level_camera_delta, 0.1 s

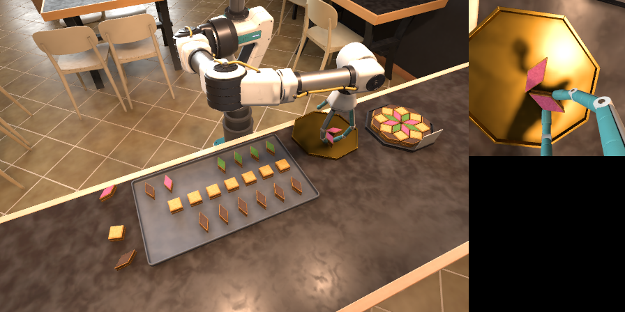R 308 694 657, 0 100 -1, 11 -1 -99, 102, tips 0 -138 177, 15 8 202, -16 9 202. Base. Camera 721, -3 77 64, 100 4 0

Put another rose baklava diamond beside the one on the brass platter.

R500503500500500500485t500501500i497499498m504499499 B500500500
